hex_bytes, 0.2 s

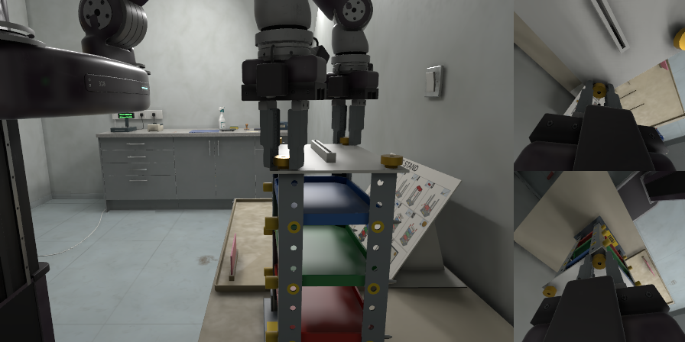R 34 73 438, 0 100 0, -89 0 45, 24. L 174 72 663, 0 100 0, -68 0 74, 25. Base. Camera 444, 0 20 98, 100 1 0

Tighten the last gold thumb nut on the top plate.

8008008007FF802900CA78008008007FE802915CBF800800800
